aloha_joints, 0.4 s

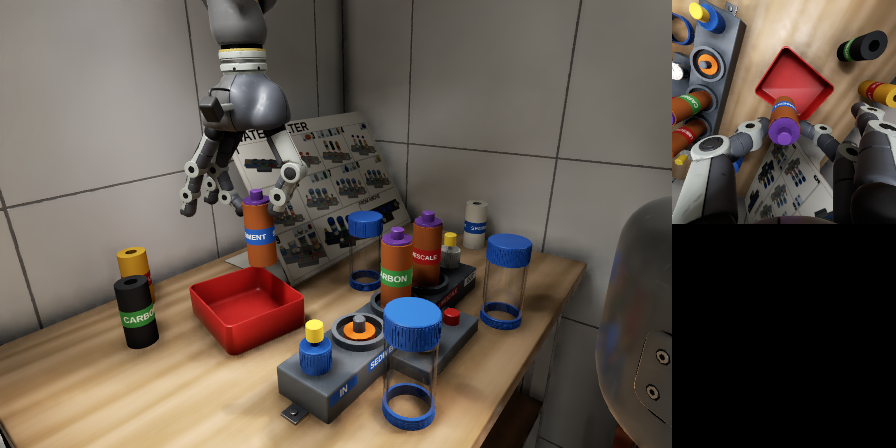R joints -5 46 27 86 -41 65 -33, 632 242 905, -1 0 -100, 59 80 -1, 34, tips 0 -29 175, 30 96 176, 0 28 177, -30 98 175. Torso joints 752. Camera 41 310 1081, 90 -28 -34, -31 -95 -3
[-0.081, 0.800, 0.473, 1.492, -0.713, 1.129, -0.572, 0.22, 0.000, -0.029, 0.175, 0.030, 0.096, 0.176, 0.000, 0.028, 0.177, -0.030, 0.098, 0.175, 0.752]

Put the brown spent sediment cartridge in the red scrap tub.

[-0.138, 0.928, 0.444, 1.326, -0.739, 1.159, -0.589, 0.12, 0.000, -0.013, 0.170, 0.030, 0.095, 0.176, 0.000, 0.003, 0.168, -0.030, 0.094, 0.176, 0.752]
